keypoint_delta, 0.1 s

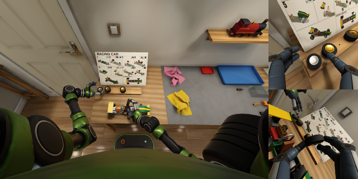R -36 759 284, -47 16 87, 46 -80 39, 36, tips 0 -28 145, 12 34 147, -12 16 144. L -301 807 448, 41 57 71, 80 16 -58, 75, tips 0 47 146, 12 -45 147, -12 -46 147. Base. Head 0 62. Camera 1684, 0 88 47, 100 0 0

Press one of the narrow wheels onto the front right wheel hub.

R506499470522503510530547503t500510498i500479495m500501501 L500500500504501497496499502t500500500i500500500m500500500 B500500500
